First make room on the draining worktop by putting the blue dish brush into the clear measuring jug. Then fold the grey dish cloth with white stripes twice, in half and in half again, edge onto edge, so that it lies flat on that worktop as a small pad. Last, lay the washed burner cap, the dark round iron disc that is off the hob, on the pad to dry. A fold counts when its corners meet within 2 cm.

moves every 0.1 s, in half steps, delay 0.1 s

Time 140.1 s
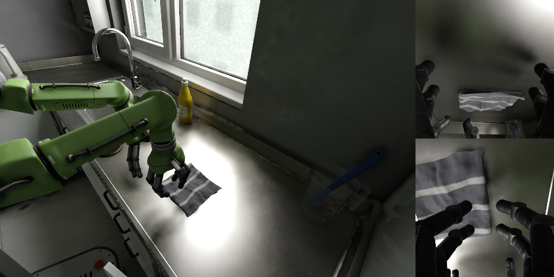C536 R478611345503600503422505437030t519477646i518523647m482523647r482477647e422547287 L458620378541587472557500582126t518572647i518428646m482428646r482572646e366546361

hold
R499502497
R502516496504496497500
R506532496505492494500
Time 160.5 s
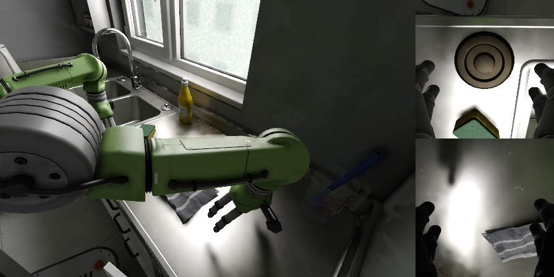C536 R526610324491597523409501459126t518428647i518572647m482572647r482428647e461530287 L407611405495600495433500574126t518572647i518428646m482428646r482572646e356548353

hold
hold
L495514497501500498500t500495500i500505500m500505500r500495500
L492528494504498497500t500490503i500515504m500515504r500485504
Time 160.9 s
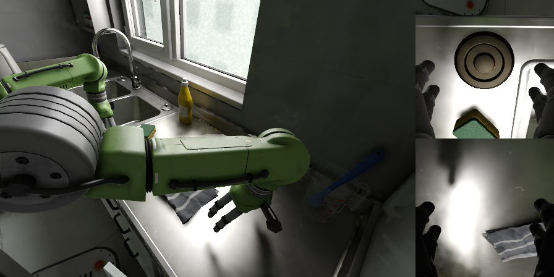C536 R526610324491597523409501459126t518428647i518572647m482572647r482428647e460530287 L407612405495600495433500574126t518571647i518428646m482428646r482571646e356548353

L491538491504498497500t500499500i500502500m500502500r500498500
L493538492504500497500t500496501i500509502m500508502r500491502
L494534495t500483502i500527502m500527502r500473502
L496526498t500501500i500500499m500500499r500500499
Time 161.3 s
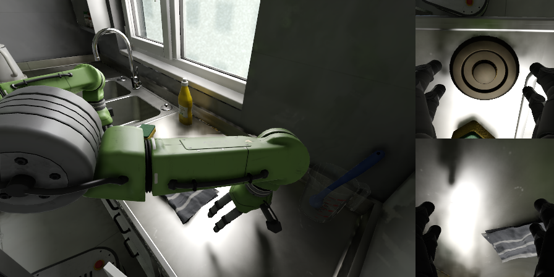C536 R526610324491597523409501459126t518428647i518572647m482572647r482428647e460530287 L406620404497600497432500574109t518564648i518439649m482439649r482560649e353550351

L497520501501500498500t500507498i500488497m500489497r500512497
L496522498i500481496m500481496r500520496
L498516499m500487496r500513496
Li500497499m500496499r500507498
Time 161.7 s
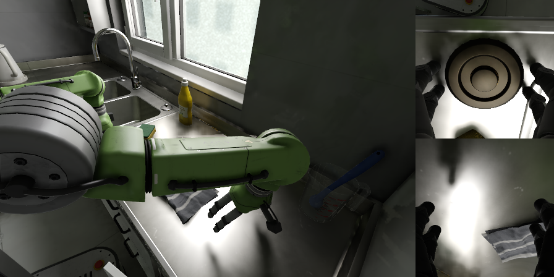C536 R526610324491597523409501459126t518428647i518572647m482572647r482428647e461530287 L406623403498600498432500574117t518566647i518433647m482433647r482563648e353550350

Li500501500m500501500r500507498
Lm500503501
Lt500495499i500503500m500505500r500500499
Lt500495500i500506501m500506501r500496500
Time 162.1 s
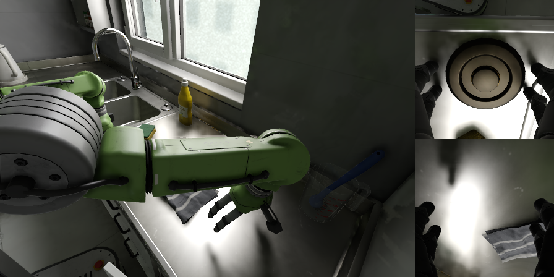C536 R526610324491597523409501459126t518428647i518572647m482572647r482428647e461530287 L406624403498600498432500574116t518565647i518433646m482433646r482564647e353551350

Lt500496500i500505500m500506500r500496500
Lt500498500i500505500m500506500r500494500
Lt500498500i500504500m500506501
Lt500498500i500505500m500507501r500494501
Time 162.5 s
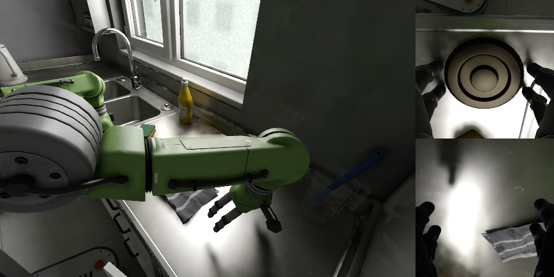C536 R526610324491597523409501459126t518428647i518572647m482572647r482428647e461530287 L406624404498600498432500574106t518561647i518439647m482438646r482561646e353551350

Lt500498500i500500499r500493501
Lt500497500i500499500
Lt500497500m500506500r500499500
Lt500501500i500503501m500502501r500498501
Lt500494501i500514502m500512502r500487502
Lt500486501i500524501m500523501r500476501
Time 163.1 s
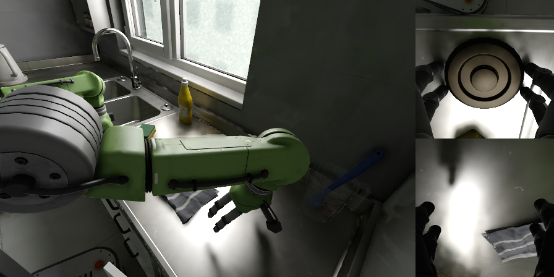C536 R526610324491597523409501459126t518428647i518572647m482572647r482428647e461530287 L406624404498600498432500574103t518559647i518440647m482441646r482559646e353551350

Lt500480501i500530500m500531500r500468500
Li500529499r500469499
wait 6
L499484502500500500500
L505466503501500498500
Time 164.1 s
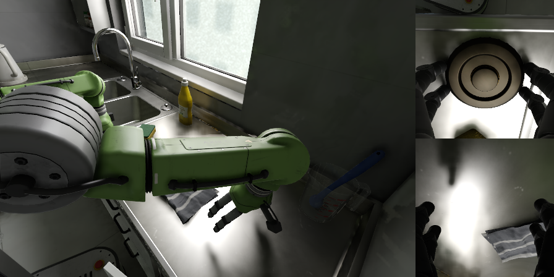C536 R526610324491597523409501459126t518428647i518572647m482572647r482428647e461530287 L406624404498600498432500574098t519557647i518443647m482443647r482557647e353550350

L521452497504500497500
L537452485
L555468469501500498500
L570484457
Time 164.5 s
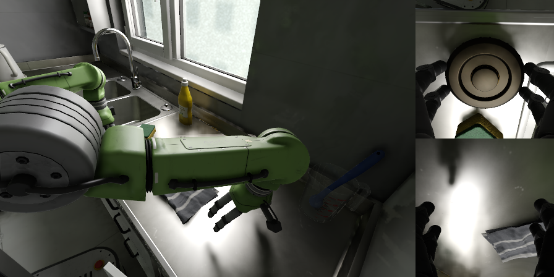C536 R526610325491597523409501459126t518428647i518572647m482572647r482428647e460530287 L410616403499600500432499574098t519557647i518443647m482443647r482557647e353549351

L577494448
L579496447
L581498448
L578496449
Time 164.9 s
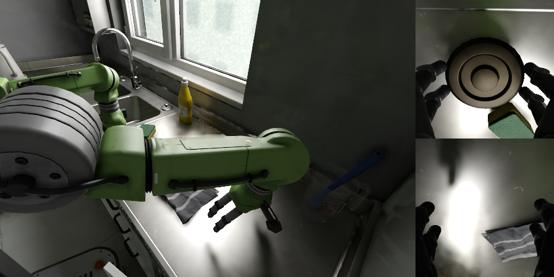C536 R526610324491597523409501459126t518428647i518572647m482572647r482428647e460530287 L428614392499600500432499574098t519557647i518443647m482443647r482557647e360549358

L578494449
L578494449
L579496447
L579496447
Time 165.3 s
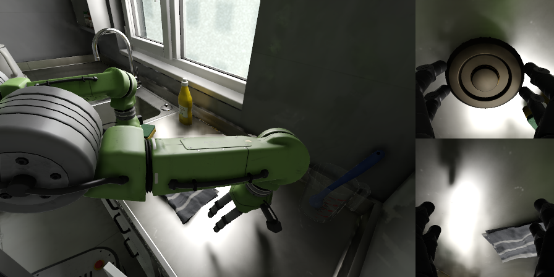C536 R526610324491597523409501459126t518428647i518572647m482572647r482428647e460530287 L444614381499600500432499574098t519557647i518443647m482443647r482557647e372548361

L578496449
L578496449
L577496448
L577494448
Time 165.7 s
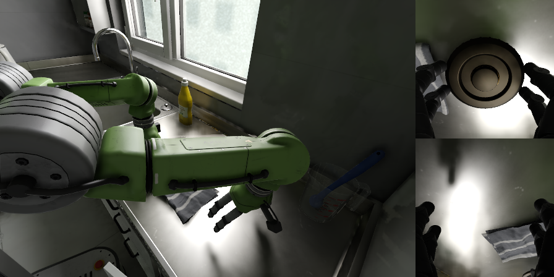C536 R526610324491597523409501459126t518428647i518572647m482572647r482428647e460530287 L461613370499600500432499574098t519557647i518443647m482443647r482557647e387545361

L577494448
L577494448
L577494448
L575496452
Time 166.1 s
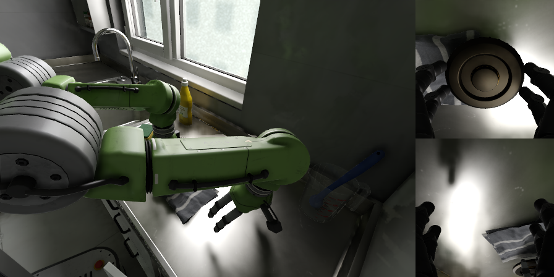C536 R526610324491597523409501459126t518428647i518572647m482572647r482428647e460530287 L476613361499600500432499574098t519557647i518443647m482443647r482557647e399541359

L565506458
L549520468
L524532483
L506534496
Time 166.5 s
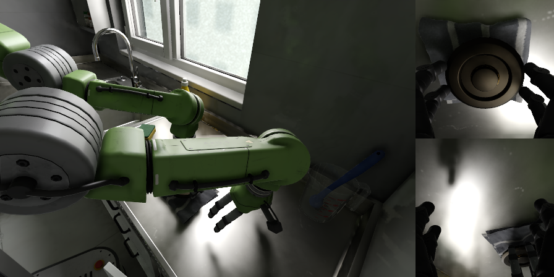C536 R526610324491597523409501459126t518428647i518572647m482572647r482428647e460530287 L490615352499600500432499574098t519557647i518443647m482443647r482557647e415534355

L495530502
L496520503
L495510502
L497500501t500480500i500531499m500531499r500468499
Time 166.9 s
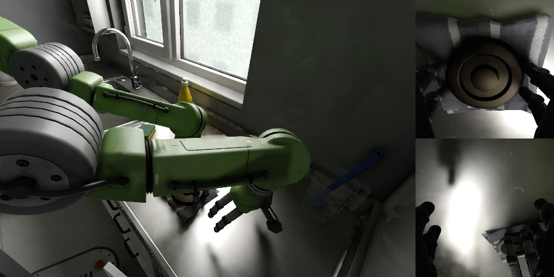C536 R526610324491597523409501459126t518428647i518572647m482572647r482428647e460530287 L491622351499600500432500574098t519557647i518443647m482443647r482557647e418533355

hold
hold
hold
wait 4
L495498502t500483500i500527499m500527499r500471499
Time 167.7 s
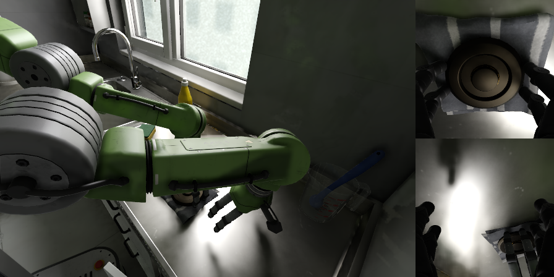C536 R526610324491597523409501459126t518428647i518572647m482572647r482428647e460530287 L491622351500600500432500574098t519557647i518443647m482444647r482557647e418533355

Lt500494501i500512502m500512502r500487502
Lt499506500i500495501m500495501r500504501
L497496501t499510500i500489500m500489500r500510500
Lt499511499i500488499m500488499r500511499
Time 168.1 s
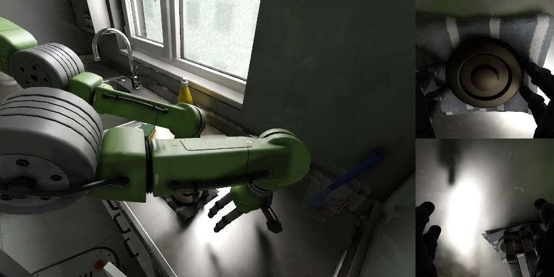C536 R526610324491597523409501459126t518428647i518572647m482572647r482428647e460530287 L491622351500600500432500574104t519561647i518440648m482441648r482560647e417534355

Lt500506499i500493499m500492499
Li500498499m500498499r500503499
Lt500499500
Lr500499500
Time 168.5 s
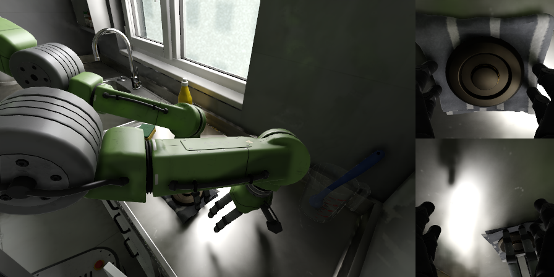C536 R526610324491597523409501459126t518428647i518572647m482572647r482428647e460530287 L491622351500600500432500574120t518568646i518432647m482432646r482569646e418534355

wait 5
L497488501
L497468501
L497450501
L495440502e488502501
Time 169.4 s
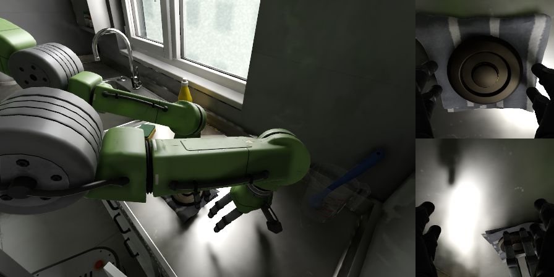C536 R526610324491597523409501459126t518428647i518572647m482572647r482428647e460530287 L491619351500600500432500574120t518568646i518432647m482432646r482568646e417534355

L494434508
L491430518
L489426532
L485424544
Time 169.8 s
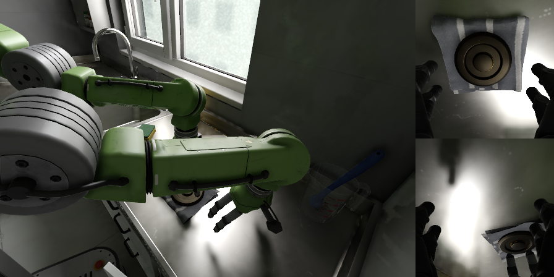C536 R526610324491597523409501459126t518428647i518572647m482572647r482428647e460530287 L490606353500600500432500574120t518568646i518432647m482432646r482568646e413534356

L486432547
L488446539
L490466524
L495484511
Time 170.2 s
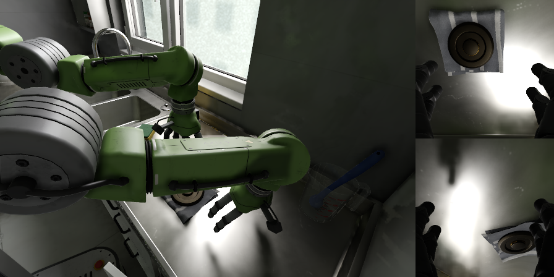C536 R526610324491597523409501459126t518428647i518572647m482572647r482428647e460530287 L488593361500600500432500574120t518568646i518432647m482432646r482568646e410532359

hold
hold
hold
hold
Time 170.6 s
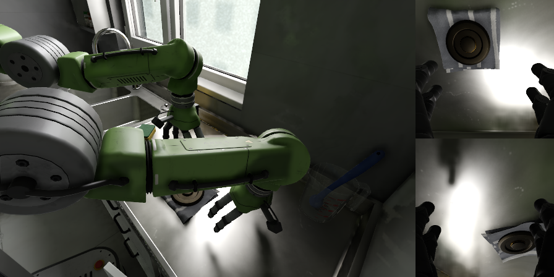C536 R526610324491597523409501459126t518428647i518572647m482572647r482428647e460530287 L488591363500600500432500574120t518568646i518432647m482432646r482568646e410531360

hold
hold
hold
hold
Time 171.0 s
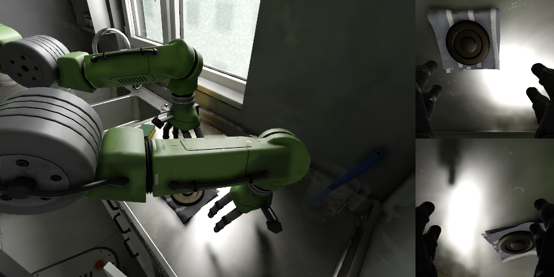C536 R526610324491597523409501459126t518428647i518572647m482572647r482428647e460530287 L487591363500600500432500574120t518568646i518432647m482432646r482568646e410531360

hold
hold
hold
hold
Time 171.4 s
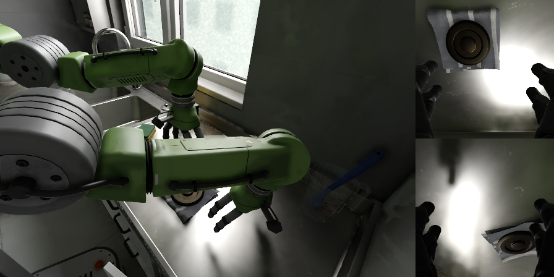C536 R526610324491597523409501459126t518428647i518572647m482572647r482428647e460530287 L488591363500600500432500574120t518568646i518432647m482432646r482568646e410531360

done
